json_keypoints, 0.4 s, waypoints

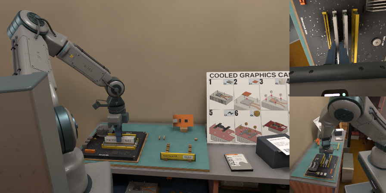R 435 -163 65, 0 0 -100, 95 -31 0, 5. Base. Camera -496 -167 547, 94 -11 -31, -14 -99 -6
{"arm": {"points": [434.1, -162.6, 184.6, 422.7, -158.7, 64.5, 446.4, -166.5, 64.6]}, "base": [0.0, 0.0, 0.000]}

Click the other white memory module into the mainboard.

{"arm": {"points": [434.6, -162.6, 169.5, 425.1, -159.4, 49.5, 444.1, -165.6, 49.5]}, "base": [0.1, 0.0, 0.000]}
